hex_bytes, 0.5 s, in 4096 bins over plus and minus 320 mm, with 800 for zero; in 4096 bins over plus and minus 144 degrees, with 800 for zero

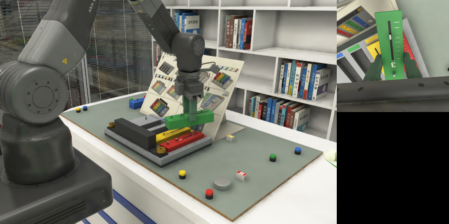R 67 344 920, 2 100 7, 35 6 -93, 40. Base. Camera 465, 0 34 94, 100 1 0

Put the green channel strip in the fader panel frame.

62861B8A881C7EF6F2FEE800800800
